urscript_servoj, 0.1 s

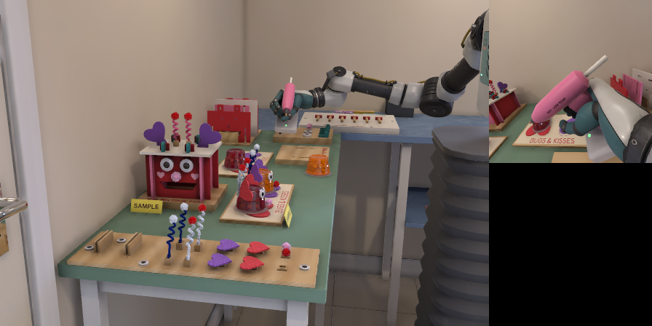R joints 17 52 84 105 -37 -4, 582 -405 148, 44 73 -52, 88 -26 39, 4, tips 15 15 124, 19 33 101, 5 36 103, -7 22 73, -19 35 91. Torso joints 360. Base. Camera 355 1205 434, 19 -94 -27, -98 -20 0
servoj([0.2895, 0.9012, 1.4704, 1.8399, -0.6474, -0.0754])
rq_move(243)
set_thumb([0.015, 0.015, 0.124])
set_index([0.019, 0.033, 0.101])
set_middle([0.005, 0.036, 0.103])
set_ring([-0.007, 0.022, 0.073])
set_little([-0.019, 0.035, 0.091])
set_torso([0.360])
set_base([0.000, 0.000, 0.0000])

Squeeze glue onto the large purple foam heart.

servoj([0.1708, 0.9936, 1.4276, 2.3119, -0.7362, -0.1128])
rq_move(246)
set_thumb([0.015, 0.016, 0.124])
set_ring([-0.007, 0.022, 0.067])
set_little([-0.017, 0.035, 0.090])
